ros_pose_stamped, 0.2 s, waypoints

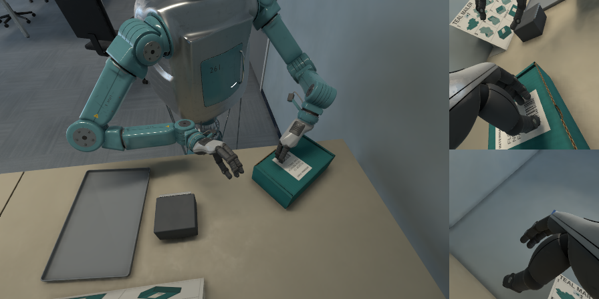R 433 -246 958, 88 -6 -47, 47 -3 88, 63, tips 15 8 124, 21 85 126, 4 86 125. L 470 -28 884, 0 0 -100, -11 99 0, 31, tips 15 -24 124, 21 -70 125, 4 -70 125. Base. Camera 644 -485 1464, -45 43 -78, 70 72 0
right_pose: {position: {x: 0.4328, y: -0.2461, z: 0.9579}, orientation: {x: 0.625, y: 0.586, z: 0.352, w: 0.377}}
right_gripper: {position: 0.0629}
right_thumb: {thumb_x: 0.0149, thumb_y: 0.0078, thumb_z: 0.1244}
right_index: {index_x: 0.0211, index_y: 0.0853, index_z: 0.1256}
right_middle: {middle_x: 0.0036, middle_y: 0.0860, middle_z: 0.1254}
left_pose: {position: {x: 0.4698, y: -0.0278, z: 0.8839}, orientation: {x: -0.057, y: 0.998, z: 0.000, w: 0.000}}
left_gripper: {position: 0.0312}
left_thumb: {thumb_x: 0.0151, thumb_y: -0.0237, thumb_z: 0.1240}
left_index: {index_x: 0.0208, index_y: -0.0698, index_z: 0.1250}
left_middle: {middle_x: 0.0042, middle_y: -0.0699, middle_z: 0.1251}
base: {forward: 0.0000, left: 0.0000, turn_left: 0.000}

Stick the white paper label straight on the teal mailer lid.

right_pose: {position: {x: 0.4327, y: -0.2457, z: 0.9578}, orientation: {x: 0.627, y: 0.589, z: 0.349, w: 0.371}}
right_gripper: {position: 0.0634}
right_thumb: {thumb_x: 0.0150, thumb_y: 0.0075, thumb_z: 0.1243}
right_index: {index_x: 0.0211, index_y: 0.0856, index_z: 0.1256}
right_middle: {middle_x: 0.0037, middle_y: 0.0862, middle_z: 0.1254}
left_pose: {position: {x: 0.4698, y: -0.0278, z: 0.8719}, orientation: {x: -0.057, y: 0.998, z: 0.000, w: -0.001}}
left_gripper: {position: 0.0149}
left_thumb: {thumb_x: 0.0160, thumb_y: -0.0374, thumb_z: 0.1210}
left_index: {index_x: 0.0207, index_y: -0.0614, index_z: 0.1229}
left_middle: {middle_x: 0.0043, middle_y: -0.0664, middle_z: 0.1236}
base: {forward: 0.0001, left: 0.0000, turn_left: 0.000}
